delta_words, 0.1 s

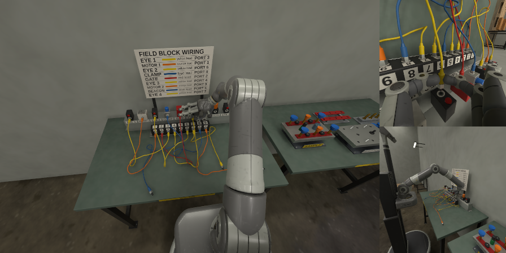R 16 686 715, -66 75 -4, -75 -66 -8, 5, tips 0 -18 157, 30 106 171, 0 10 160, -30 95 176. Base. Head -8 47. Camera 814, 0 73 68, 100 0 0

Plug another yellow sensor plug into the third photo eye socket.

R left 2 up 1 away 6 tipnear 1 ccw 1 close 5t500514492i500502499m500478485r500500500
